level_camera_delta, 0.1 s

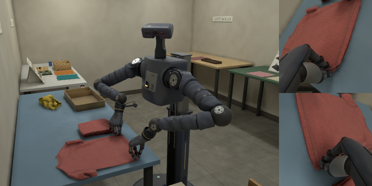R -136 701 1401, 5 99 12, -34 12 -93, 0, tips 14 43 124, 22 47 124, 6 51 127, -12 47 122, -28 49 109. L -19 701 1147, 0 100 0, 95 0 -32, 0, tips 15 -39 126, 21 -52 126, 3 -53 126, -12 -47 122, -28 -49 109. Base. Camera 724, 0 30 96, 100 1 0

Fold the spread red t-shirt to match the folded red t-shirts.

R501501501500500500500t502498497i499510501m498507498r500513500l499515501 L501502500500500500500t501500496i499493500m501490498r499484501l498485501 B500500500
